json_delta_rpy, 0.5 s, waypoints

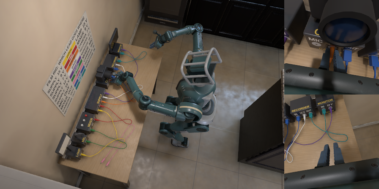R 443 -333 981, 61 0 -79, -1 -100 0, 12. L 699 -8 829, 72 -1 -70, -1 -100 1, 11. Base. Camera 239 852 2429, 10 -44 -89, -97 -25 2

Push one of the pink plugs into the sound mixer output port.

{"right": {"position": {"x": -0.3, "y": 0.2, "z": 0.3}}, "left": {"position": {"x": -8.0, "y": 1.7, "z": 5.4}, "rotation": {"roll": 0.4, "pitch": 0.3, "yaw": 0.3}, "grip": 0.23}, "base": {"forward": -0.1, "left": 0.0, "turn_left": 0.0}}
